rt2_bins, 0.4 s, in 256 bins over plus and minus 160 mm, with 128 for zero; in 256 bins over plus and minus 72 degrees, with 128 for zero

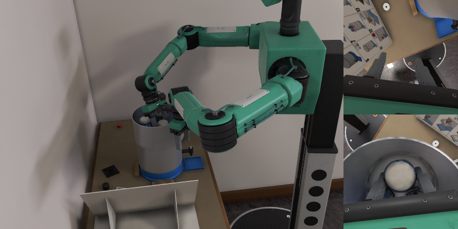R 571 78 284, -31 20 -93, 54 84 0, 58. L 464 231 308, 0 -1 -100, -38 -93 0, 58. Base. Camera 307 1423 1150, 14 -85 -51, -99 -12 -6

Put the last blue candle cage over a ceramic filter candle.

0 127 128 128 128 128 128 98 128 128 128 128 128 128 120 128 128 128
